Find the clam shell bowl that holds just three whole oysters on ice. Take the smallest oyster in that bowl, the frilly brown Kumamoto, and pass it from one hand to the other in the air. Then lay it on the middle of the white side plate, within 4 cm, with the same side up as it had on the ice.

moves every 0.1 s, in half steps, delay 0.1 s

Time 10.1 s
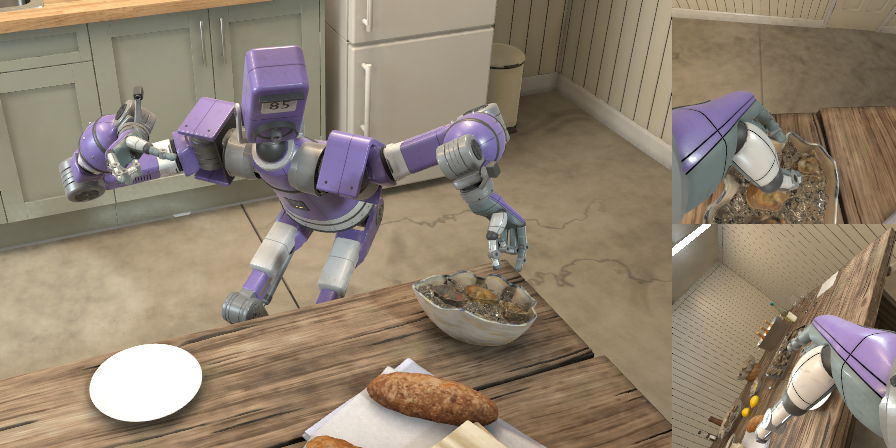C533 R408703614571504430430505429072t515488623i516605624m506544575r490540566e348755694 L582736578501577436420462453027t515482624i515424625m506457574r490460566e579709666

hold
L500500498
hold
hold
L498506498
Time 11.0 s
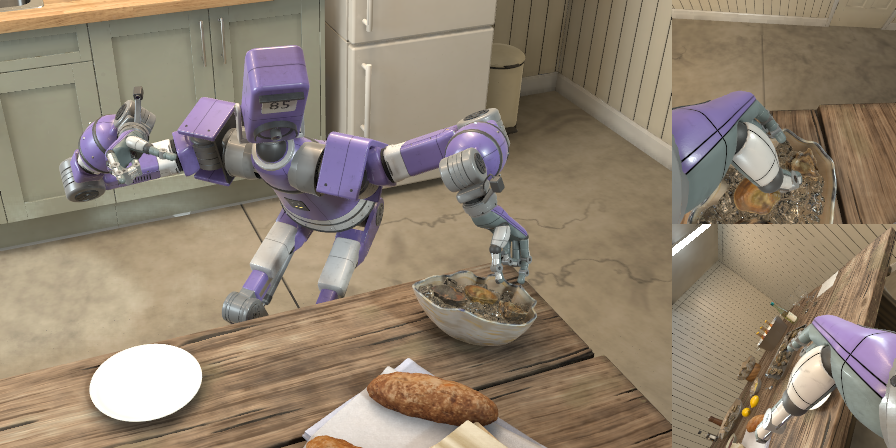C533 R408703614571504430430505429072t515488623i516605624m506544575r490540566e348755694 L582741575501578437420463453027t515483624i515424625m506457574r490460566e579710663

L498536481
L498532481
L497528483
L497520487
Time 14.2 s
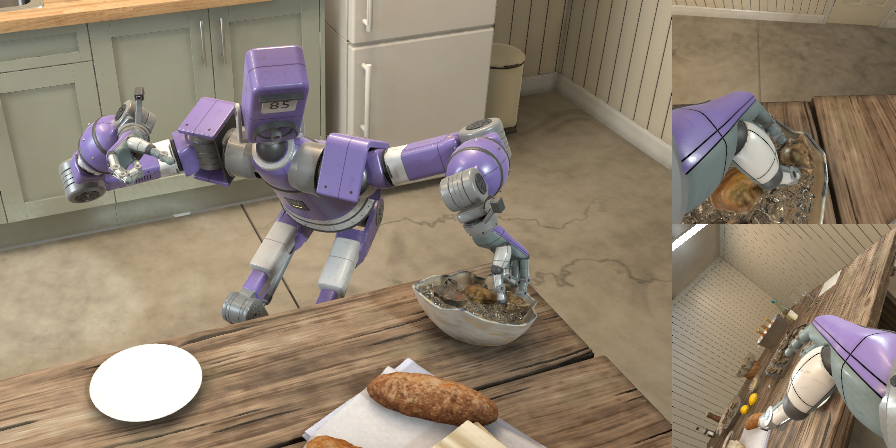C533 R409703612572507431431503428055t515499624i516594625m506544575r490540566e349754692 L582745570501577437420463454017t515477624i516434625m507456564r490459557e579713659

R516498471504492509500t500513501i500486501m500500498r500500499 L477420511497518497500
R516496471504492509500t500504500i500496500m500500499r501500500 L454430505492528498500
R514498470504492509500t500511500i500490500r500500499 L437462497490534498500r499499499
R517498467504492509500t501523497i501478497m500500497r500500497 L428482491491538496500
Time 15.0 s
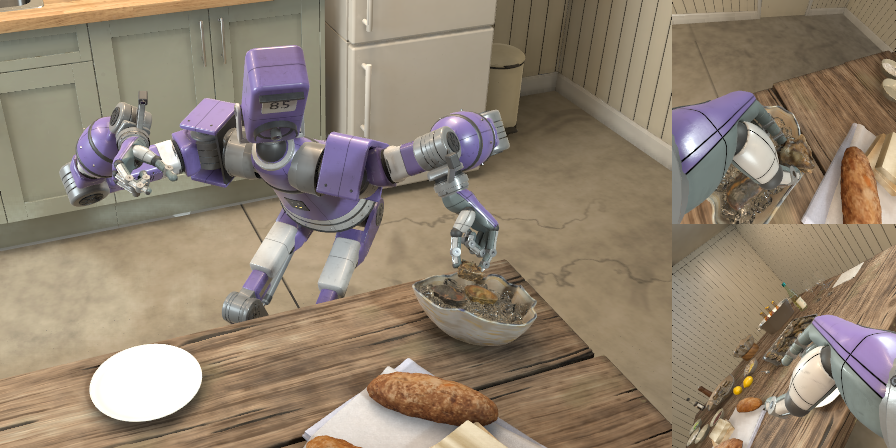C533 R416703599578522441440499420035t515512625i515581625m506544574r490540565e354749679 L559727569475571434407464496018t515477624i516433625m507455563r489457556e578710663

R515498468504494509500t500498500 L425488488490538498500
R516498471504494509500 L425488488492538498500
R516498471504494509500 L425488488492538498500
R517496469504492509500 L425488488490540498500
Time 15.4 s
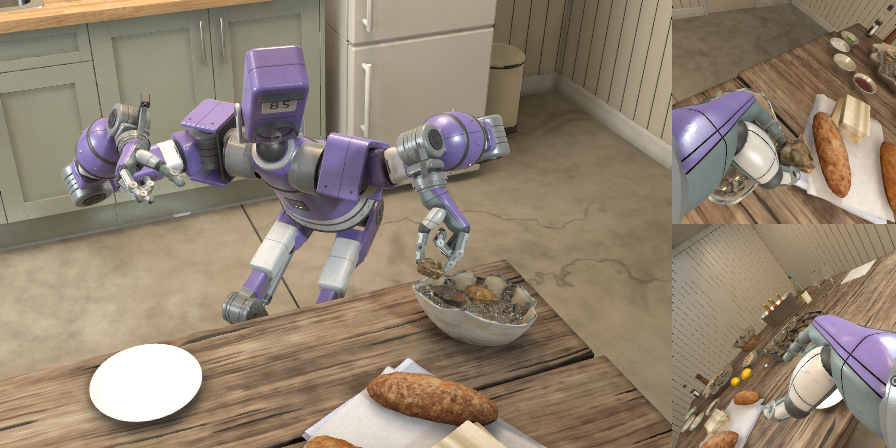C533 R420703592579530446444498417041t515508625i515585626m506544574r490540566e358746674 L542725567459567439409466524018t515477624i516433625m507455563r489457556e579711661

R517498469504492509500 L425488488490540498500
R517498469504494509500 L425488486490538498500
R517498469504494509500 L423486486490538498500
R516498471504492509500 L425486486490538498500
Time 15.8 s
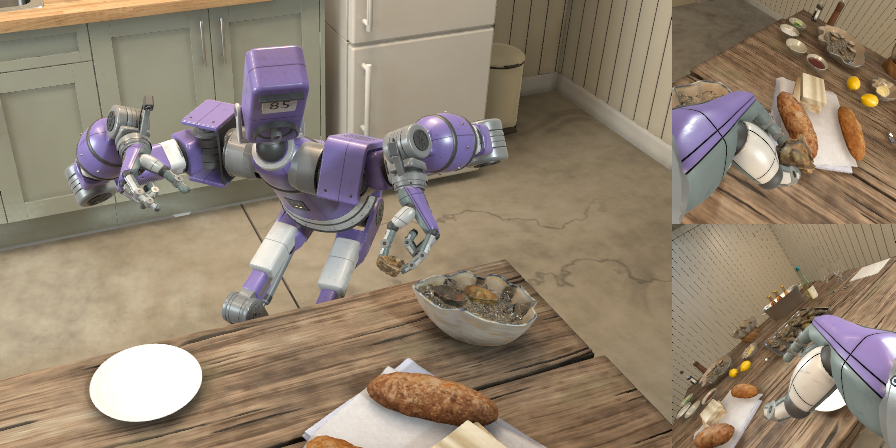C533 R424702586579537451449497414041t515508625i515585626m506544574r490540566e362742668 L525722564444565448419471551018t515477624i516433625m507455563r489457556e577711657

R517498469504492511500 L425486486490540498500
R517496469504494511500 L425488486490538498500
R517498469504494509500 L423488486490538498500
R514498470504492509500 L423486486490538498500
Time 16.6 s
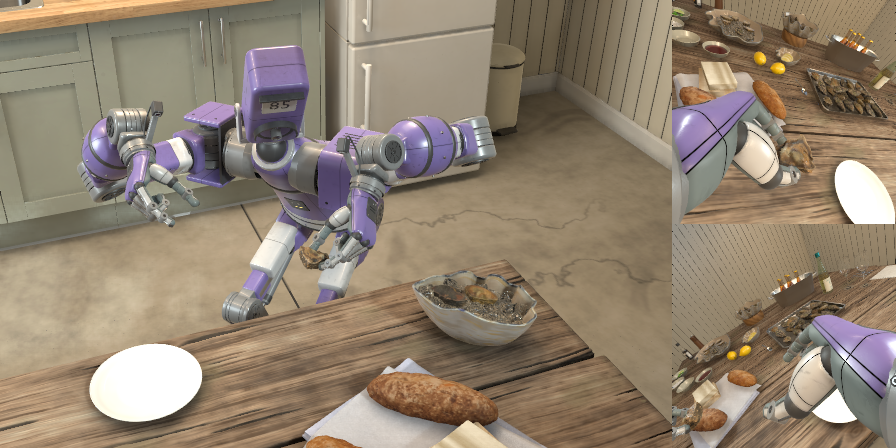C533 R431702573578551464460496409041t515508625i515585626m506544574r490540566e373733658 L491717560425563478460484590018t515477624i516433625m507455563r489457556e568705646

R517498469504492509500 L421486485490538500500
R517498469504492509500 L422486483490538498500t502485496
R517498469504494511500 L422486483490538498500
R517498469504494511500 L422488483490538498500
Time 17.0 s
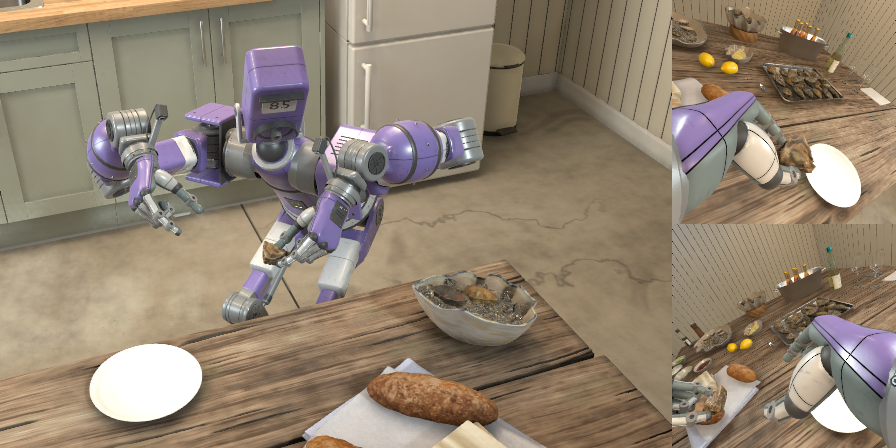C533 R434702566576558470465497406041t515508625i515585626m506544574r490540566e380728654 L474714557423563495486491599018t515477624i516433625m507455563r489457556e560702638

R519496469504494509500 L421486485490538498500
R516498473503494507500 L429488487490534498500
R513498478503494507500 L441490489492528500500
R510500482503496507500 L457492491494520501500
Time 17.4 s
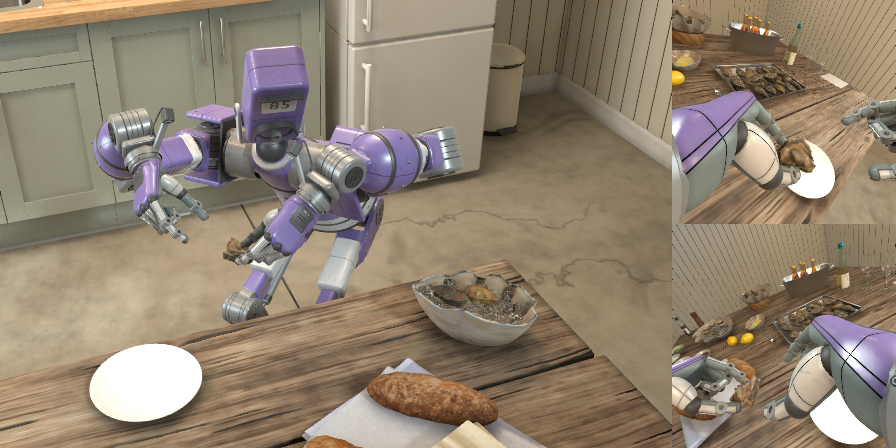C533 R438702561574563475471497404041t515508625i515585626m506544574r490540566e390722651 L459711555425565511512497599018t516477624i516433625m507455563r489457556e549701627

R509498488501498504500 L469494493496514499500
L480496498498510500500
R500500498
L500500500500500502500
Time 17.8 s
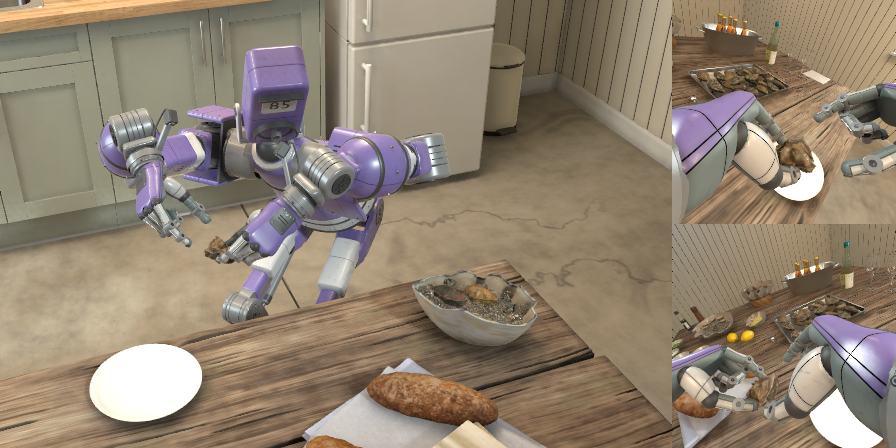C533 R439701558572565477472497404041t515508625i515585626m506544574r490540566e395719650 L453710554427566517522500597018t516477624i516433625m507455563r489457556e543702622

R500500500
hold
R502506500498500500500
R508514500497498497500
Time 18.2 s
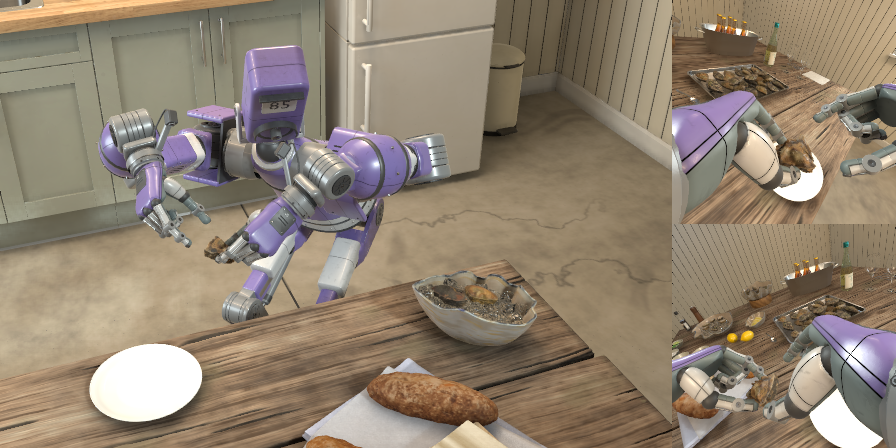C533 R439701558572565477472497404041t515508625i515585626m506544574r490540566e395719650 L453710554426565517522500598018t516477624i516433625m507455563r489457556e543702622

R515524499495498495500
R521528498495498493500
R523524497497498495500
R519518496
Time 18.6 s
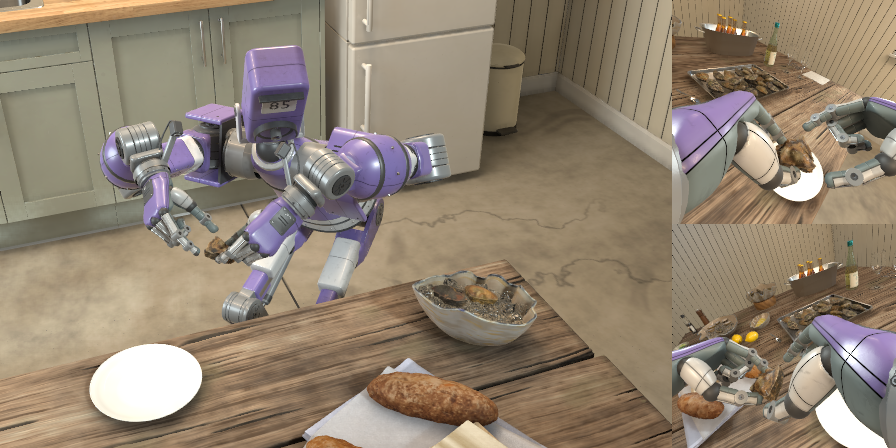C533 R443706558575562476473495404041t515508625i515585626m506544574r490540566e392725649 L453710554426565517522500598018t516477624i516433625m507455563r489457556e543703622

R515514495
R511510496
R509506498
hold
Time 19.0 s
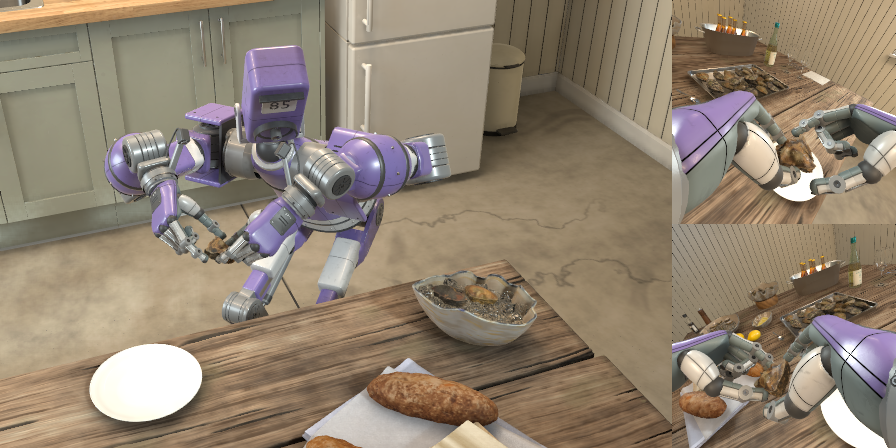C533 R446709557575561476473495404041t515508625i515585626m506544574r490540566e392727648 L453710554426565517522500598018t516477624i516433625m507455563r489457556e543702622

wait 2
Rt500504500i500496500
hold
Rt500504500i500496500
Rt500503500i500496500
Rt500503500i500495500
Rt500503500i500495500
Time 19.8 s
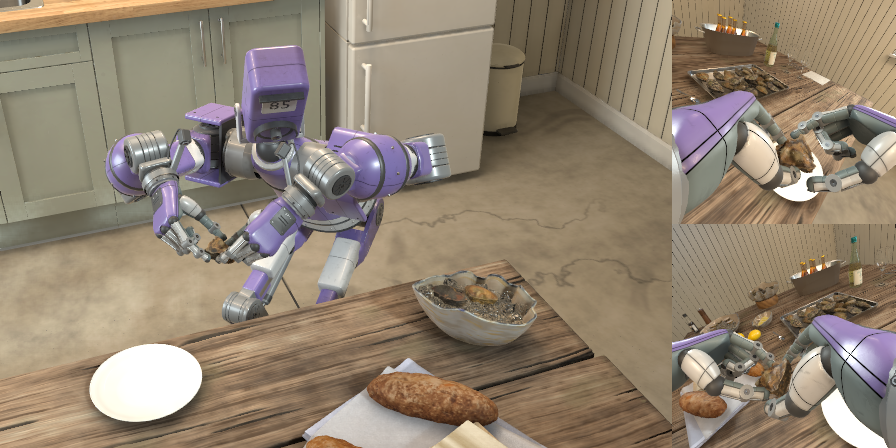C533 R446709557575561476473495404034t515513625i515579626m506544574r490540566e393727648 L453710554426565517522500598018t516477624i516433625m507455563r489457556e543702622

Rt500504500i500495500
Rt500504500i500500499
Rt500504500 Li501513497
R500500500498500500500t500505500i500501500
Rt500505500
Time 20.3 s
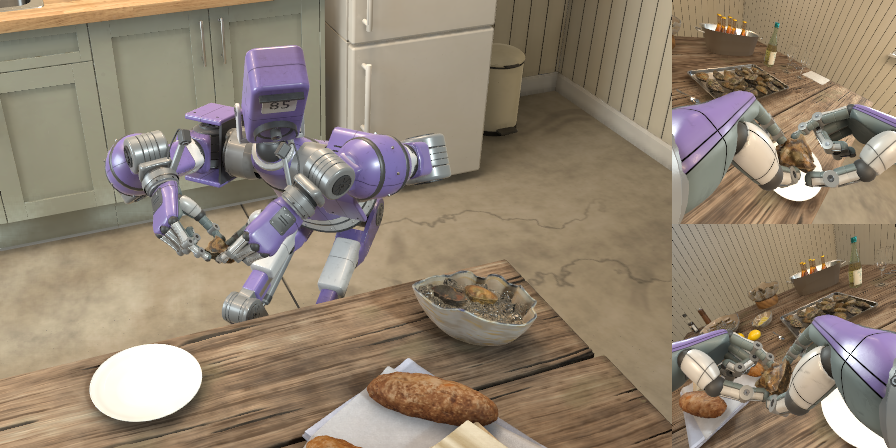C533 R446709557575561476473495404028t515518625i515578625m506544574r490540566e392728648 L453710554426565517522500598018t516477624i515433625m507455563r489457556e543702622

Rt500505500
Rt500503499i500495499
Rt500508498i501489498m500500497r500500498
Rt501513497i502484498r500500497
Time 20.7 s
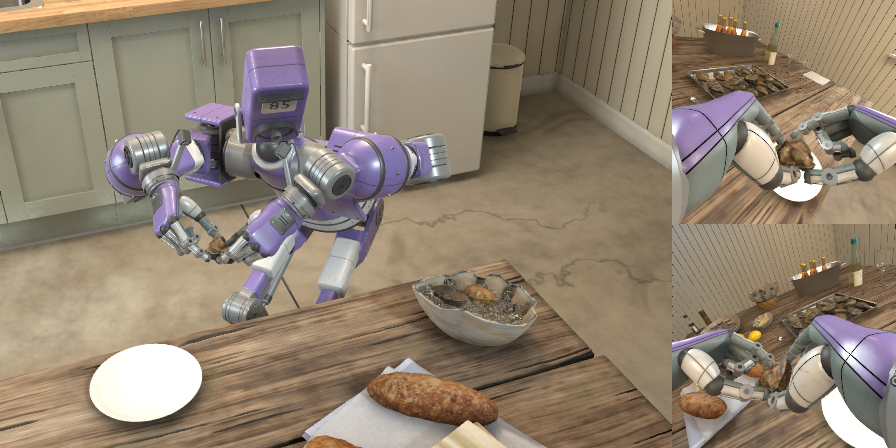C533 R446709557575561475473494404026t515521625i515579625m506544574r490540566e392728648 L453710554426565517522500598018t516477624i515433626m507455563r489457556e543702622

Rm500500497
Rt501514497i502485498m500500497r500500497
Rm500500497r500500497
Rm500500497
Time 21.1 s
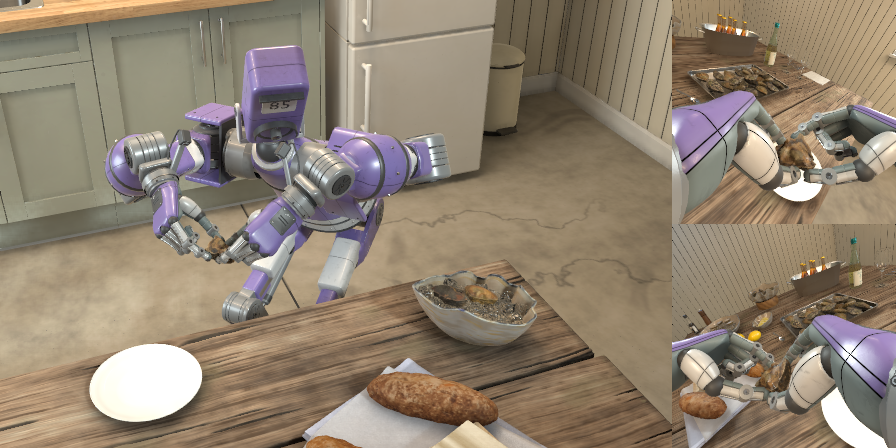C533 R446709557575561475473494404024t515521624i515577625m506544570r490540563e392728648 L453710554426565517522500598018t516477624i515433626m507455563r489457556e543702622

Rm500500497r500501497
Lt500486497
Rm500500497r500501497 Lt500493499i501506499
Lt500501500i500499500
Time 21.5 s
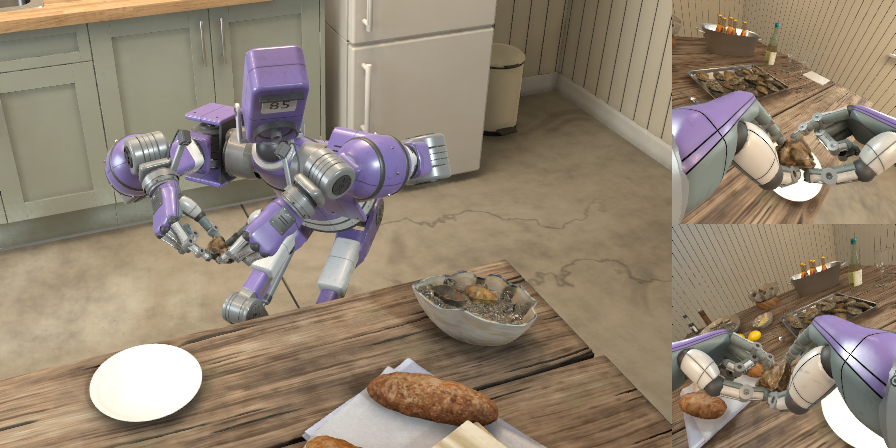C533 R446709557575561475473494404024t515522624i515577625m506544566r490541559e392728648 L453710554426565517522500598018t516477624i515433626m507455563r489457556e543702622

Rm500500497r500501498
Lt500501500i500498500
Lt500502500i500498500
Rm500501499r500501499 Lt500503500i500497500
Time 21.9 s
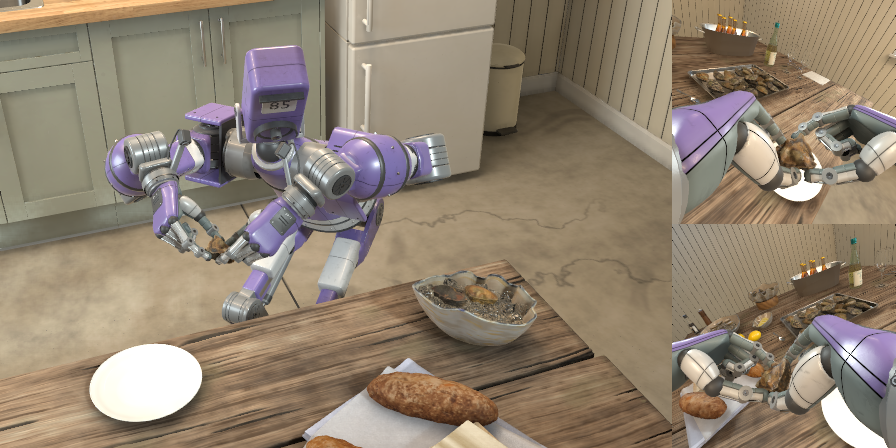C533 R446709557575561475473494404024t515522624i515577625m506544563r490542556e392728648 L453710554426565517522500598021t516479624i515431626m507455563r489457556e543702622

Lt500505500i500493500m500501505r500501504
Lt499503500m500501506r500501505
Lt499501500m500500506r500500506
Li500499500m500500506r501501506
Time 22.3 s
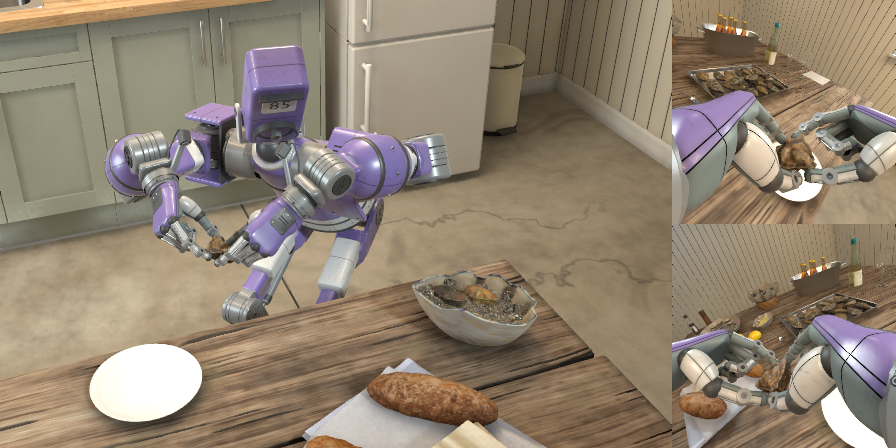C533 R446709557575561475473494404024t515522624i515577625m506545562r490543556e392728648 L453710554426565517522500598027t515483624i515424626m507456568r489458560e543702622

R495506497500504500500 L509492498m500500505
R487514493500508500500 L519482496r500502503
R478526489500514498500 L535470497m500500502r500501502
R468538485500520498500 L551460501
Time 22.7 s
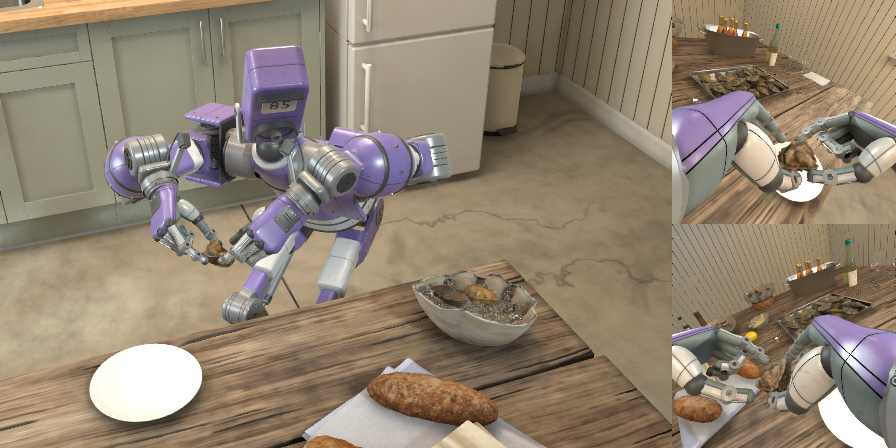C533 R443712555574561471468494406024t515522624i515577625m506545562r490543556e390730648 L457707553426565517522500598027t515483624i515424626m507456573r490460565e544702623

R459552481501526496500 L561458511
R448566475501532496500 L564464524
R441574471503538497500 L565470532
R439574471501540496500 L563472538500500498500
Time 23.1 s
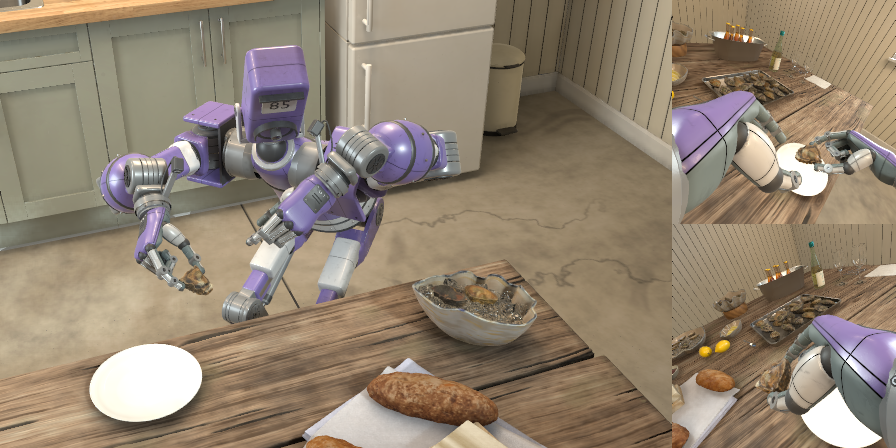C533 R434723551568559458450496413024t515522624i515577625m506545562r490543556e385735650 L468700557426565516522500598027t515483624i515424626m507457574r490460566e549702626

R439574469501540496500 L556476534
R441576469501538496500 L545482528
R441582469503538497500 L535486520
R447582472501536496500 L523490515
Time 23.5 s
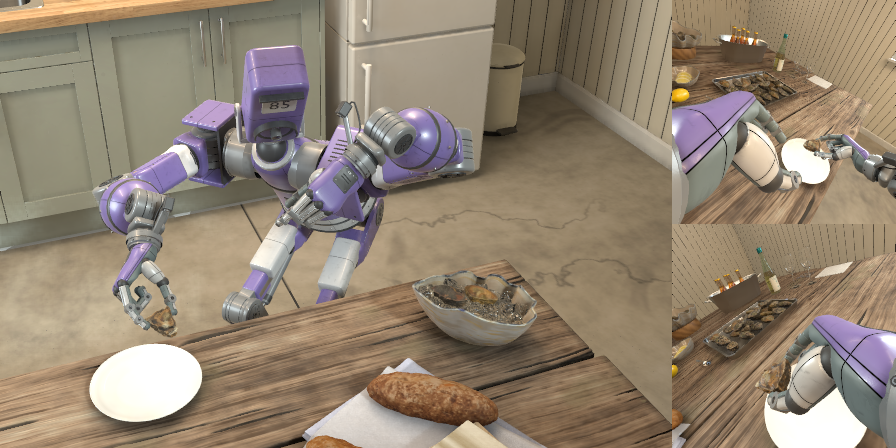C533 R421740543555558440427498431024t515522624i515577625m506545562r490543556e382743651 L480695563426566516521500598027t515483624i515424626m507457574r490460566e557704632

R458582477500530498500e502528500 L514494511
R474574486500518500500e497524503
R487560493500508500500 L502500500
R497546497
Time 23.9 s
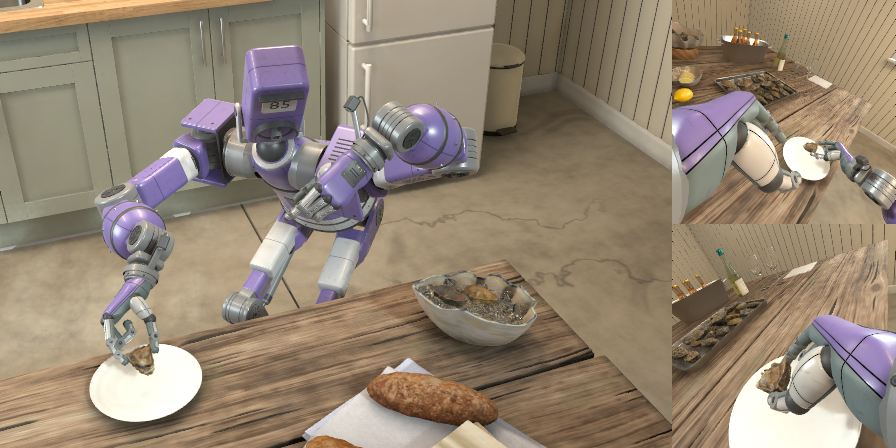C533 R412757539544557431416500446024t515522624i515577625m506545562r490543556e382751651 L482694565426566516522500598027t515483624i515424626m507457574r490460566e559704633

R500526500
hold
hold
hold
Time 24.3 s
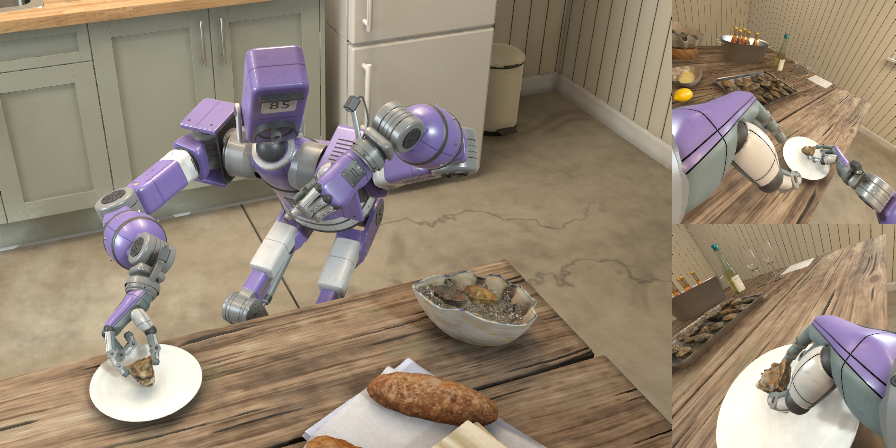C533 R412761539544557431416500446024t515522624i515577625m506545562r490543556e381753652 L482694565427566517522500598027t515483624i515424626m507457574r490460566e559704633

R500502500t502511498i501488498
R498508498t501509499i500490499
R498512498t501508499i500491499
R500512498t501507499i500492499
R500510498t501507499i501493499m500500501r500500501
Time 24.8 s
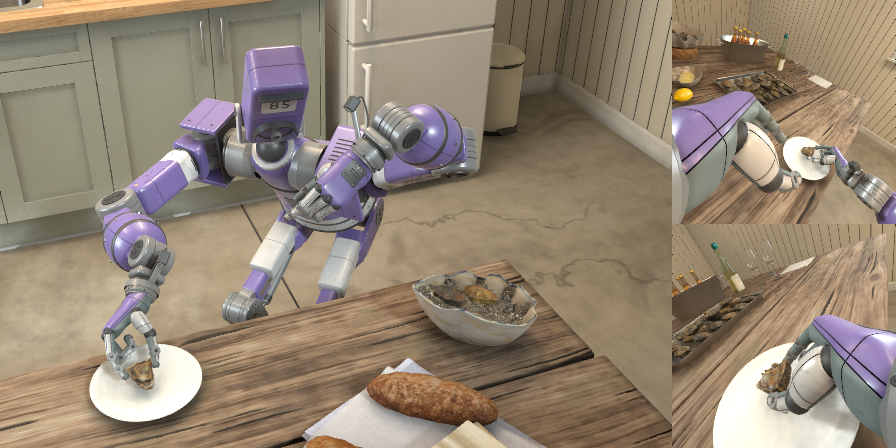C533 R412762538544557431416500446025t515521624i515577625m506545562r490543556e381754652 L482694565427566517522500598027t515483624i515424626m507457574r490460566e559704633

R500512498t501506499
R500512498500502500500i501494499m500500502
R500512498r500499501
R500510498
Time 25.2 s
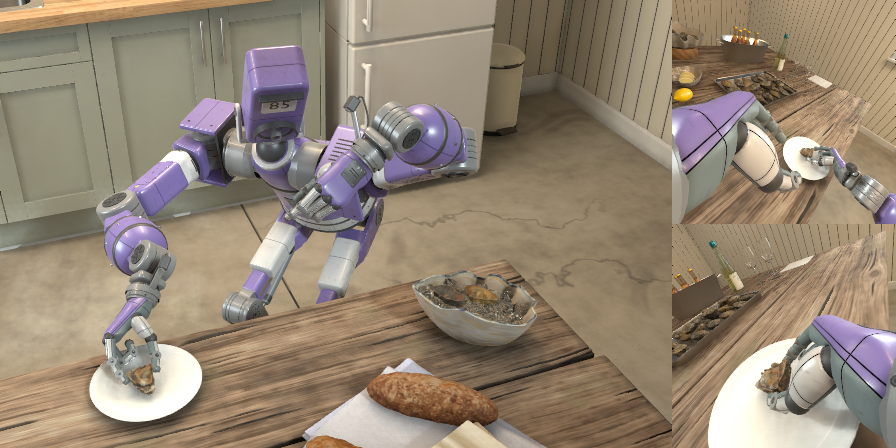C533 R412765538544557431416500446026t515520624i515577625m506545564r490543556e382755652 L482694565427566517522500598027t515483624i515424626m507457574r490460566e559704633

R500510498t500506499m500499501r500499502
R500510498
hold
hold
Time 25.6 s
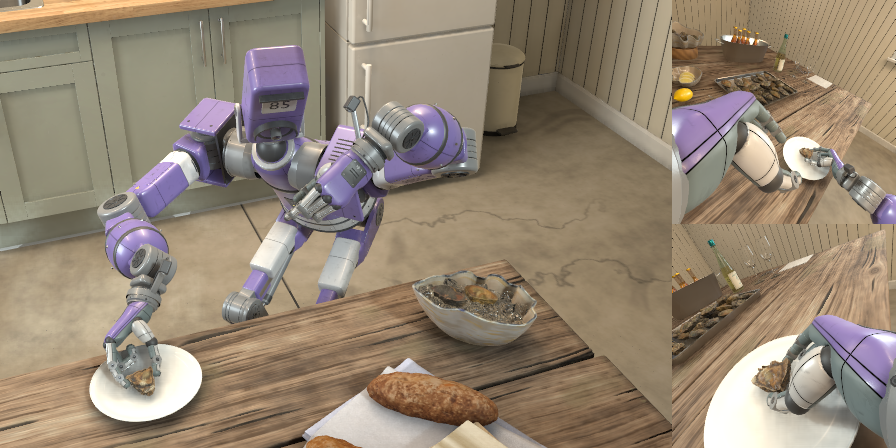C533 R412767538544557431416500446025t515521624i515577625m506544565r490542558e382756652 L482694565427566517522500598027t515483624i515424626m507457574r490460566e559704633

hold
Rt500503500i500497500
Rt500501500i500499500
Rt500499500i500501500
Rt500498500i500502500
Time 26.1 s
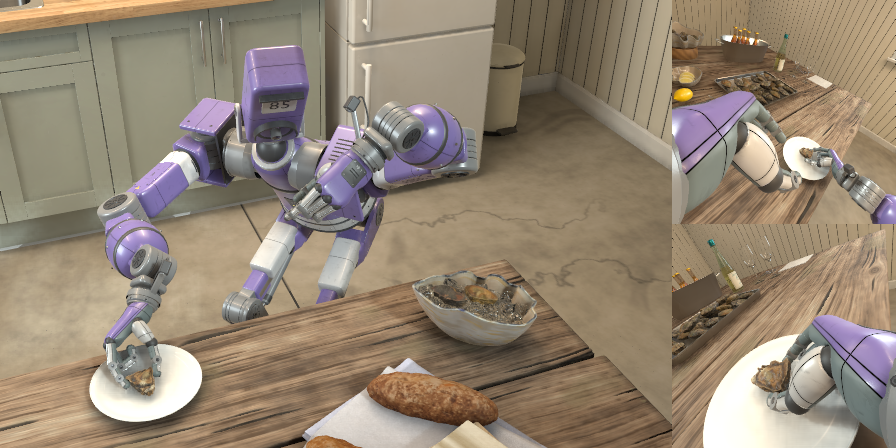C533 R412767538544557431416500446026t515520625i515578625m506544565r490542558e382756652 L482694565427566517522500598027t515483624i515424626m507457574r490460566e559704633

Rt500498500i500502500
Rt500497500i500503500
Rt500491500i500506500m500500503r500499503
Ri500504500m500500506r500499505
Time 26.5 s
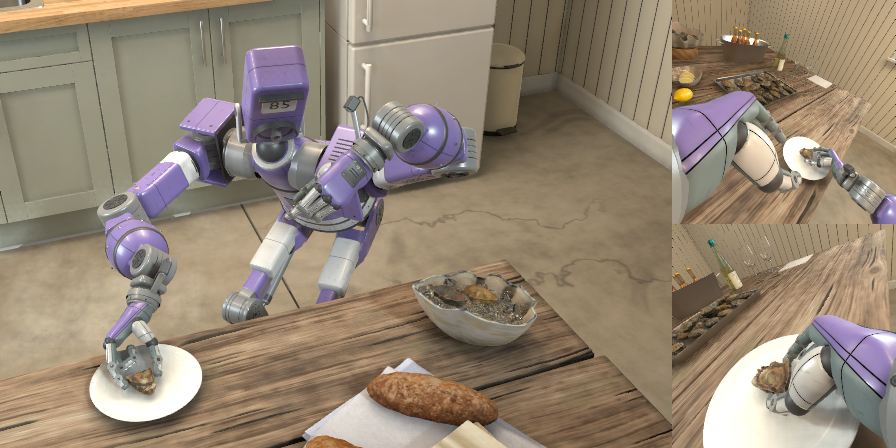C533 R412767538544557431416500446032t515516625i515581625m506544566r490542559e382756652 L482694565427566517522500598027t515483624i515424626m507457574r490460566e559704633

Rm500500506r500499505
Rm500500505r500499504
Rm500500503r500499503
Rm500500502
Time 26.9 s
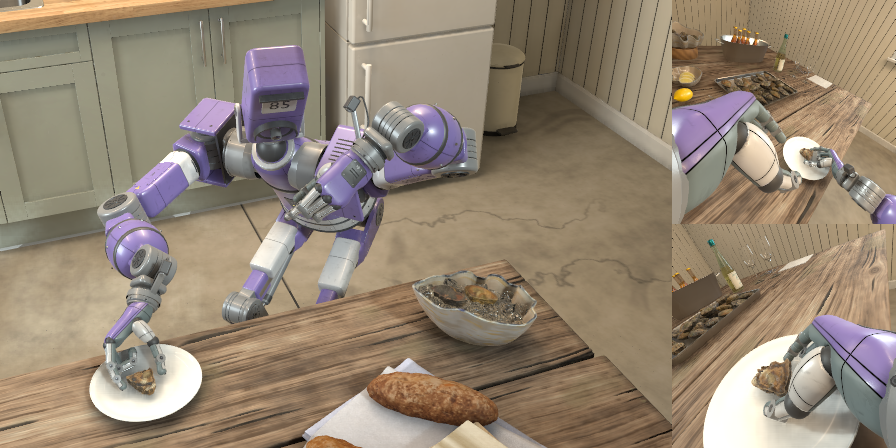C533 R412767538544557431416500446039t515510624i515583625m506544573r490540565e382756652 L482694565427566517522500598027t515483624i515424626m507457574r490460566e559704633

R497496503r500500501
R494490511m500500501
R488480518
R482472525
R479460532
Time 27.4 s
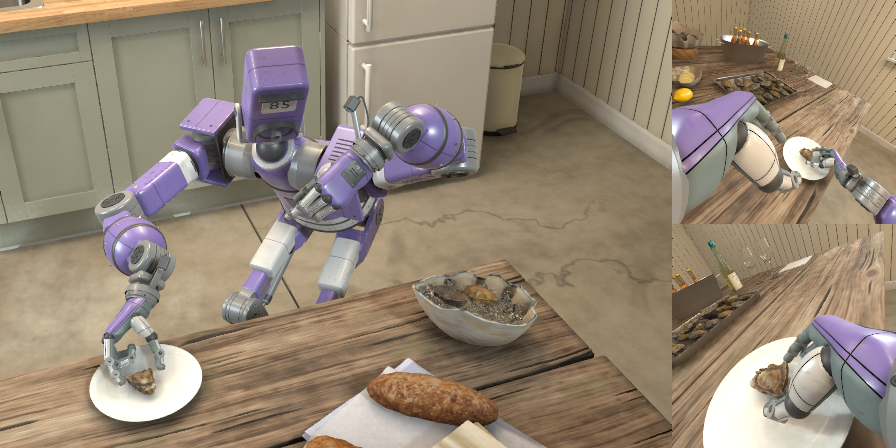C533 R411765540544557431416500446039t515510624i515583625m506544574r490540566e380756653 L482694565427566517522500598027t515483624i515424626m507457574r490460566e559704633

R475450540
R475444542
R473442541
R476444538
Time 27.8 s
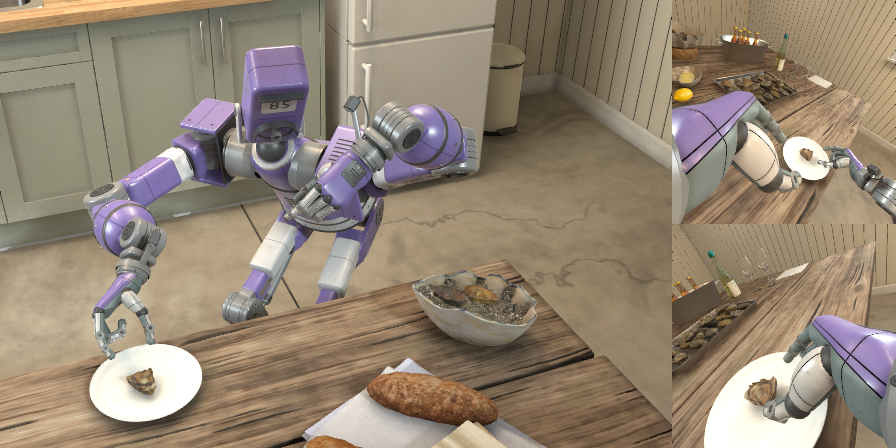C533 R405753549544557431415500447039t515510624i515583625m506544574r490540566e371751659 L482694565426566517522500598027t515483624i515424626m507457574r490460566e559704633

R481458531
R485464523
R488474518
R494484511
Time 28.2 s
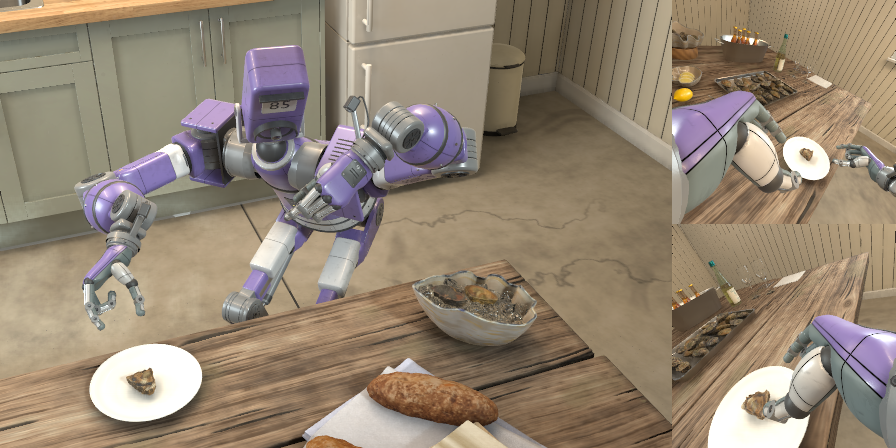C533 R401745555544557431415500447039t515510624i515583625m506544574r490540566e367747662 L482694565427566517522500598027t515483624i515424626m507457574r490460566e559704633

hold
hold
R500500500
hold
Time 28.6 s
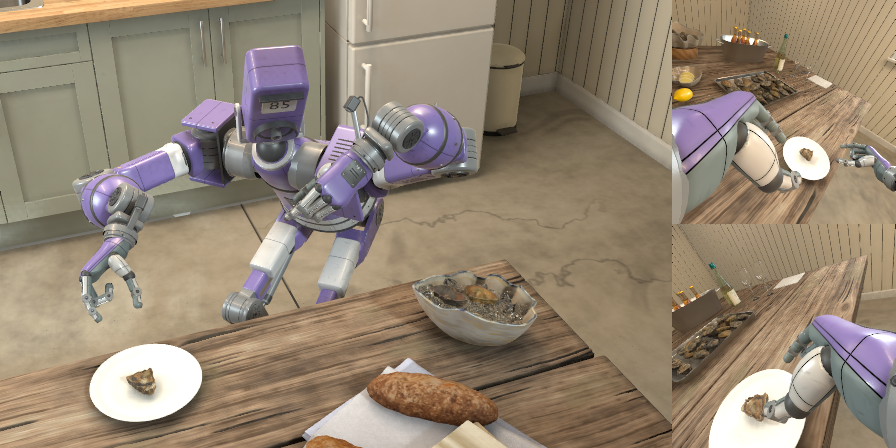C533 R401743556544557431416500446039t515510624i515583625m506544574r490540566e367747663 L482694565427566517522500598027t515483624i515424626m507457574r490460566e559704633

hold
hold
hold
hold
